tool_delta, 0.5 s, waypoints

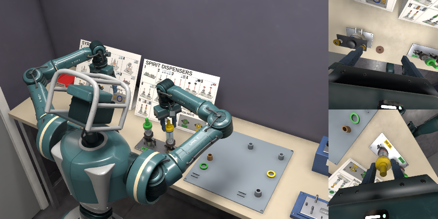R -61 1118 1282, 0 100 0, -88 0 -47, 41. L -361 1054 1522, 0 100 0, 85 0 -53, 110. Base. Camera 2175, -5 62 78, 100 7 0

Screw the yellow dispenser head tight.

R500500500500501592494 L500500500
